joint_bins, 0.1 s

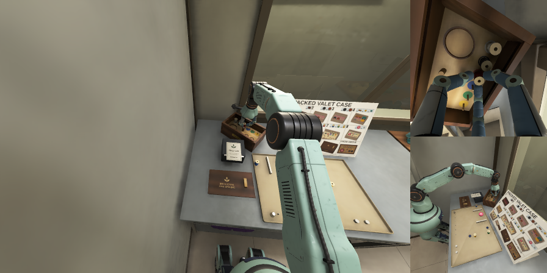R joints -2 55 45 0 64 46, 697 26 79, 14 1 -99, 71 -70 9, 22, tips 0 -19 147, 17 8 146, -17 9 146. Torso joints 268. Base. Camera 51 217 665, 66 6 -75, 9 -100 0

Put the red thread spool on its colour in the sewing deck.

128 120 135 128 129 129 42 128 128 128 128 128 128 128 128 128 128 128 128 128
